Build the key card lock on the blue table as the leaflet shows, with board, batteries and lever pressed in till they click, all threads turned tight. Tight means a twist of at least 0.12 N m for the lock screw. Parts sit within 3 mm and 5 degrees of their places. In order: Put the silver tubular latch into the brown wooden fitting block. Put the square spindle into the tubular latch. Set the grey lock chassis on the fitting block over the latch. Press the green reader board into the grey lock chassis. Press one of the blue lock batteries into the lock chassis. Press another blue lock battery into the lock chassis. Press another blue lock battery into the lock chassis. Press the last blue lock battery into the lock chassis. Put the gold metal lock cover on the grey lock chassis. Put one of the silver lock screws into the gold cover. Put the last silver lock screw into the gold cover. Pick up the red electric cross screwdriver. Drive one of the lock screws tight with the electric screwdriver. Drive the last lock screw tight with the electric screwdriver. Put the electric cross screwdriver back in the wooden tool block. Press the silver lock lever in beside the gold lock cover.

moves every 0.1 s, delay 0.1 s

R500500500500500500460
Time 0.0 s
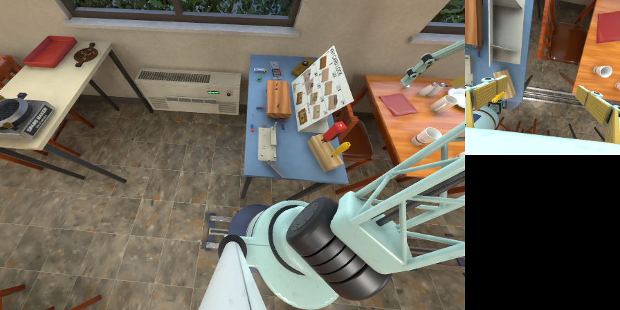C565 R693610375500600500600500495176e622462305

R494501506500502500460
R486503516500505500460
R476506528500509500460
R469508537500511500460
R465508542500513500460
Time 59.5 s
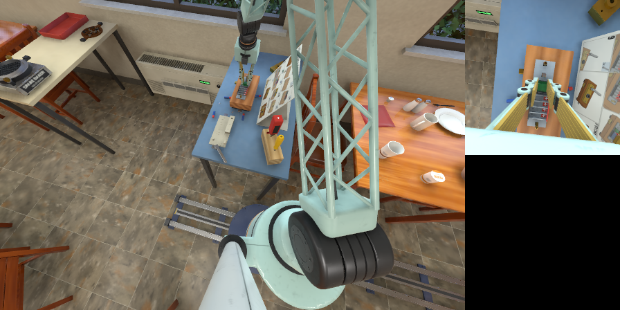C565 R526678466504599514597500474025e536507376

R500498500
R500497500
hold
R500499500
hold
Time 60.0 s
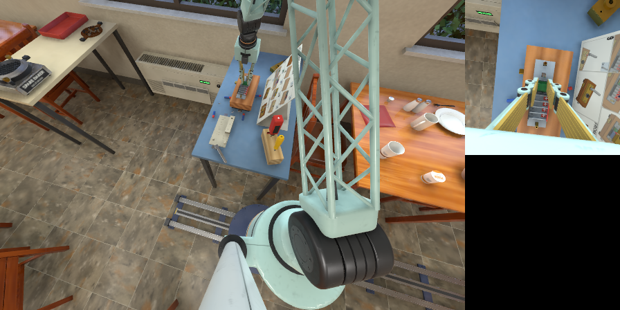C565 R526677465504599514597500474025e537506375

hold
R500502500
R500504500
hold
hold
hold
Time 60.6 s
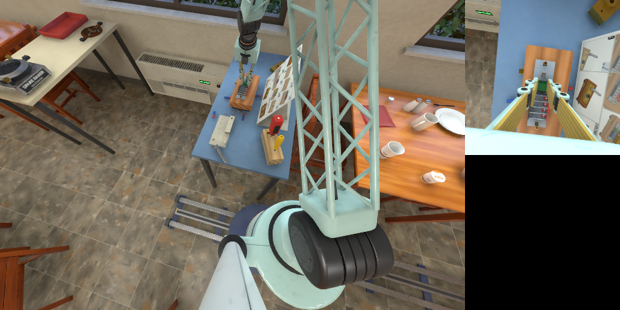C565 R526678465504599514597500474025e536507375

hold
hold
R500502500
hold
hold
R500502500500500500510
R500502500500500500509
hold
R500501500
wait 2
R500496500
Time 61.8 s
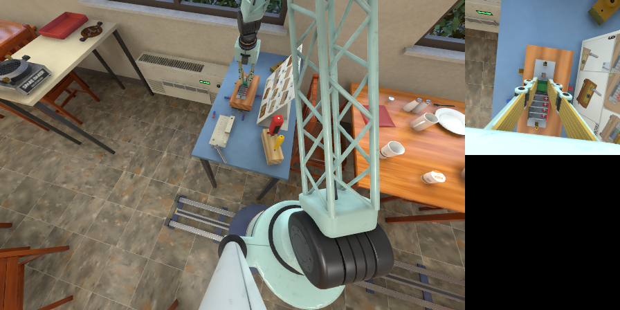C565 R526678465504599514597500474033e536507375

R499487500
R491483500500504500500
R477487500499511501500
R463496500498517501500
R454502501498521501500
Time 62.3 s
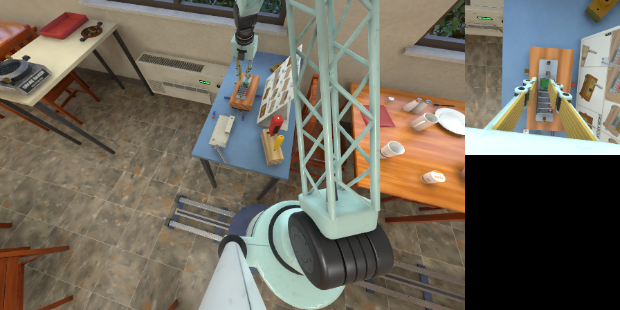C565 R520673465504599513593501464034e534504373

R450504500498524501500
R448505499498525501500
R452505496498529502500
R459506492498535503500
R476508485498539505500
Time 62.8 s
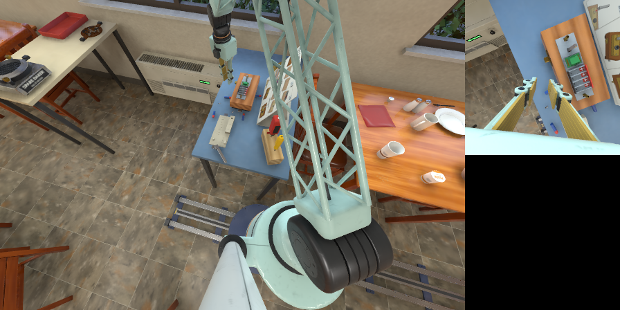C565 R493675463508600505560499420034e515513374

R497508479498540506500
R515509475499539506500
R524513475499536505500
R521516480499527504500
R513515488499515502500
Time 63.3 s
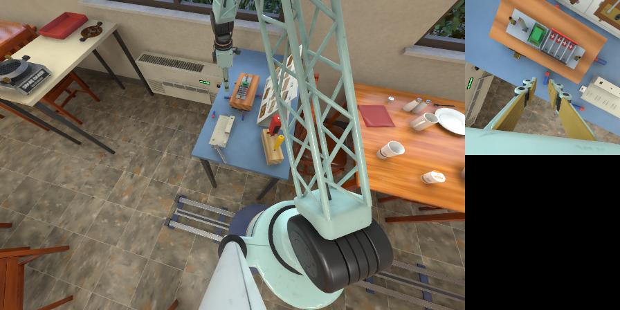C565 R497680452502600501503501400034e519511374

R506512495499506501500
R502508498
R501504499500500500500
R500501500500500500500
hold
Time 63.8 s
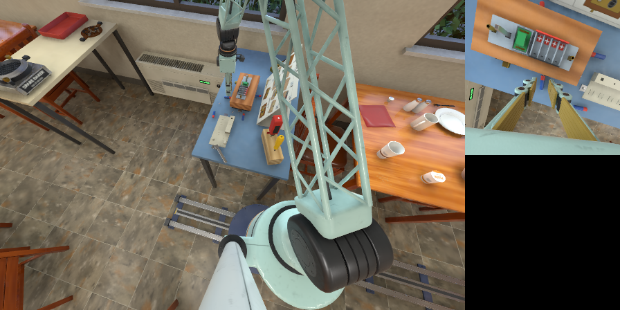C565 R499685450500600500494500400034e521512375

hold
hold
hold
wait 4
R496509499500500500492
R493518499
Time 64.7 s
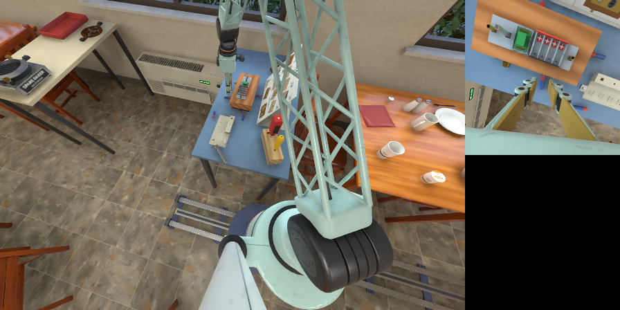C565 R499685450500600500494500400034e521512375

R494523500
R497519501
R499514500
R500509500
R501505500
